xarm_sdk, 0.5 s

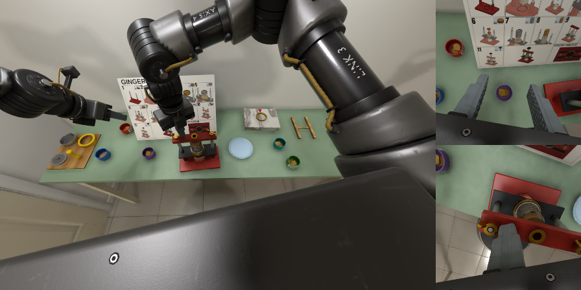R 452 47 222, 0 1 -100, 38 -93 -1, 0. L 530 255 277, 48 -22 -85, -42 -91 0, 53. Base. Camera 118 -15 649, 51 -11 -85, -21 -98 0
right.set_servo_cartesian([452.0, 47.2, 222.1, -179.6, -0.2, 22.1])
right.set_gripper_position(0)
left.set_servo_cartesian([529.7, 255.3, 277.4, -180.0, -32.0, -25.0])
left.set_gripper_position(410)
base.move(0.0, 0.0, 0.0)

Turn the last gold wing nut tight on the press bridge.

right.set_servo_cartesian([435.5, 85.6, 221.8, -179.7, 0.0, 22.2])
left.set_servo_cartesian([528.9, 255.5, 277.8, -179.9, -32.0, -25.0])
base.move(-0.2, 0.0, 0.0)
